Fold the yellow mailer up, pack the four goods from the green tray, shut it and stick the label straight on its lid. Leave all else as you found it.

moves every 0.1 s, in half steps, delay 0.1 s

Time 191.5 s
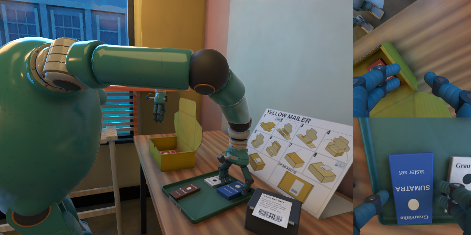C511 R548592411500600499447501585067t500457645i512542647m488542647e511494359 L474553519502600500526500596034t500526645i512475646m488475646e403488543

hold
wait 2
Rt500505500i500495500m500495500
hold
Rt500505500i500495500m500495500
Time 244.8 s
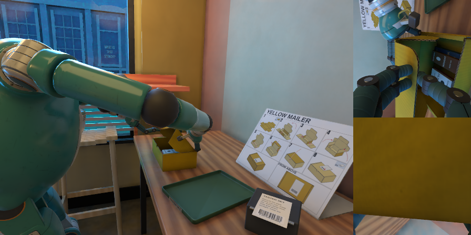C511 R510571476484556581452424543100t500440646i512557647m488557647e485515367 L476549461584544530458590484003t500512647i512493645m488493647e420506516

Lt500487494m500509497
Rt500505501
hold
hold
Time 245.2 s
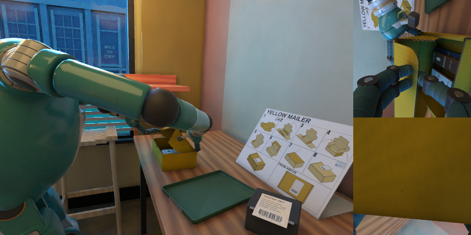C511 R510571476484556581452424543100t500441646i512557647m488557647e485515367 L477549461585544530459590484003t500513647i512493645m488493646e420506516

R498504500502504500500t500505501 L510514505498504506500t500488494i500505498m500508497
R506504494502504496500 L514520505497508508500t500494496i500499500m500501499
R506504494502504496500 L512530505497506512500t500502498i500492501m500492500
R500504498500502498500t500502500 L510538503497502514500t500505498i500488502m500488501
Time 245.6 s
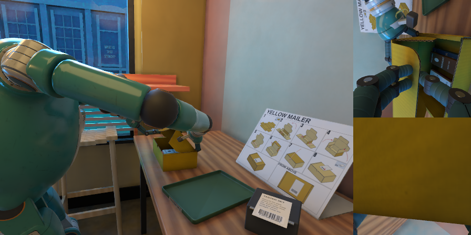C511 R512571476486555582450424542096t500444646i512557647m488557647e485516366 L477552461584548526455588484009t500516647i512490645m488491646e419507518

R496504500500500498500 L510538503495500514500i500489502m500489501e496508502
R494504500498498496500t500500499 L508536503495500514500i500491501e498506502
R492504499499494492500t500499499 L506538504495500516500i500493501m500497500e496508502
R490506499497492490500t500499500 L504540502497500516500
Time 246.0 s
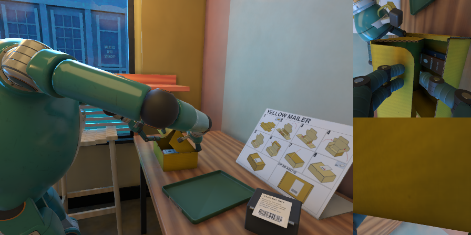C511 R511572476487556582447426542096t500444646i512558647m488557647e485515366 L479559461580555525448584482023t500520645i512481646m488480647e419508518

R488508499493490485500t500498500 L504536502497498514500m500501500
R486510499489488483500t500498500i500501500 L500538502495498514500m500502500
R486510499487488481500e509468511 L498538502497500510500i500498501m500501500
R486512499483488483500t500499500 L496536500i500498501
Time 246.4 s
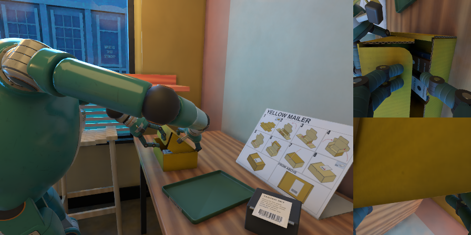C511 R510572476487561578436435541099t500442646i512558646m488557647e486513367 L478567461574563523440578479023t500520645i512480646m488481647e418511518

R488512501483488485500 L496530500500500502500
R488512501485490489500 L500524500
R490512501487492489500 L502520500
R490512501487494489500 L502518500i500497502e500506496
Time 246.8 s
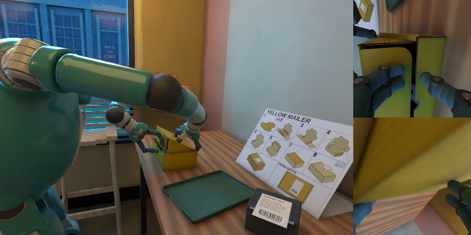C511 R508574476489570570427446542100t500441646i512559646m488557647e488506371 L477573461573564523439577480021t500520645i512482646m488483646e417516517

R492510501488496493500 L502510502e502500498
Ri500499501 L504502502i500496502m500497501
hold
R494508500i500498501 Lm500496501
